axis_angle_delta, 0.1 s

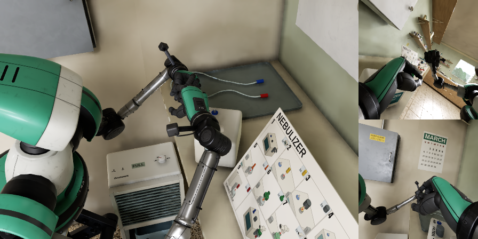R 383 203 262, -57 63 -54, 9 69 72, 16, tips 15 25 125, 15 69 126, 6 43 74, -10 40 66, -22 39 60. L 391 297 210, -30 -94 -14, -87 33 -37, 0, tips 13 -41 124, 18 -51 125, 7 -44 68, -10 -41 61, -21 -40 55. Base. Camera 487 -606 867, -9 77 -64, 100 6 -7

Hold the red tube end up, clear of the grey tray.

right position: -1.0 1.7 -0.6; rotation: -0.64 0.16 0.75 1.1; gripper: 1.7; thumb: 0.0 0.0 0.0; index: 0.0 0.0 0.0; middle: 0.0 0.0 -0.1; ring: 0.0 0.0 0.0; little: 0.0 0.0 0.0
left position: -1.1 -1.3 0.5; rotation: -0.17 -0.42 -0.89 5.3; thumb: 0.1 -0.5 -0.1; index: 0.0 0.3 -0.1; middle: 0.0 0.0 0.0; ring: 0.0 0.0 0.0; little: 0.0 0.0 0.0
base: 0.0 0.0 0.0
